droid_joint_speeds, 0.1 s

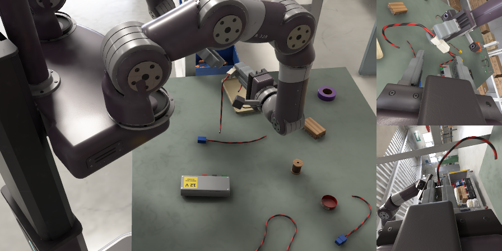R joints 18 71 26 79 -94 -90 94, 458 -86 220, 25 97 0, 0 0 -100, 15. L joints -2 22 80 59 -89 -63 59, 421 -26 232, 13 -90 -42, -74 -37 56, 55. Torso joints 928. Base. Camera -257 -712 908, 46 55 -69, 76 -65 -1

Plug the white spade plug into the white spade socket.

[0.08, 0.03, -0.03, -0.04, -0.14, -0.01, 0.05, 0.92, -0.25, -0.39, 0.04, 0.11, -0.19, 0.54, -0.46, 0.38, 0.000, 0.000, 0.000, 0.00]
